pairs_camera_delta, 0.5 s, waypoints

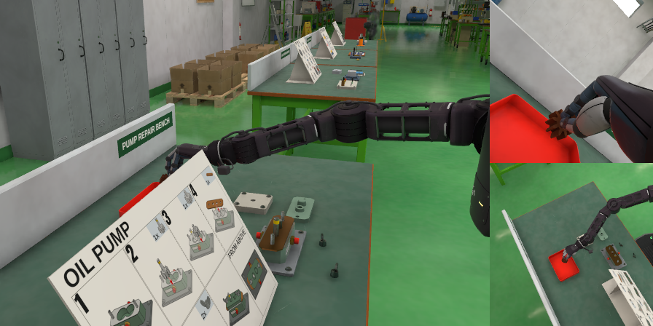R -182 29 1137, -61 69 39, -77 -64 -6, 0, tips 12 32 104, 17 40 105, 4 49 106, -11 39 102, -23 40 92. Base. Camera 1375, 1 -94 -34

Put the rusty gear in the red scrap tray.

position x=-1 y=+42 z=+19 rotation rx=+0.2 ry=+0.2 rz=+0.7 grip=-1 thumb thumb_x=+0 thumb_y=+11 thumb_z=-4 index index_x=+0 index_y=-2 index_z=+0 middle middle_x=+1 middle_y=-10 middle_z=-5 little little_x=+0 little_y=+0 little_z=+0 | base forward=+0 left=+0 turn_left=+0.0
